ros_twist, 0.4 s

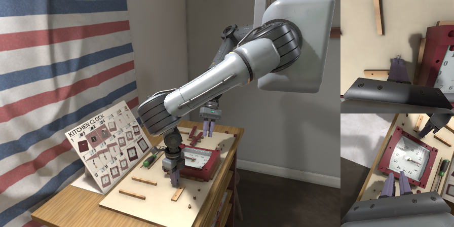R 323 -92 141, 1 47 -88, 82 51 27, 16. L 387 159 31, 0 0 -100, -19 -98 0, 2. Base. Camera -9 960 697, 41 -83 -37, -90 -42 -6

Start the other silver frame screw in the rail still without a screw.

right_twist: {linear: {x: 0.000, y: 0.000, z: 0.000}, angular: {x: 0.00, y: 0.00, z: 0.00}}
right_gripper: {position: 0.016}
left_twist: {linear: {x: -0.018, y: -0.042, z: 0.127}, angular: {x: -0.23, y: -0.19, z: -0.40}}
left_gripper: {position: 0.000}
cmd_vel: {linear: {x: 0.000, y: 0.000}, angular: {z: 0.000}}
